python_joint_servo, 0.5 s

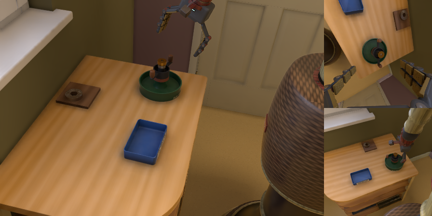R joints 21 14 26 117 6 3 79, 522 -183 916, 32 -12 -94, 91 -25 34, 132. Torso joints 251. Base. Camera 349 854 1479, 15 -76 -63, -97 -25 7
arm.servo_j([0.360, 0.244, 0.454, 2.050, 0.106, 0.044, 1.382])
arm.gripper.move(0.132)
torso.move(0.251)
base.move(0.000, 0.000, 0.000)

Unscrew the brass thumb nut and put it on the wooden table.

arm.servo_j([0.345, 0.361, 0.382, 1.928, 0.027, 0.272, 1.292])
arm.gripper.move(0.092)
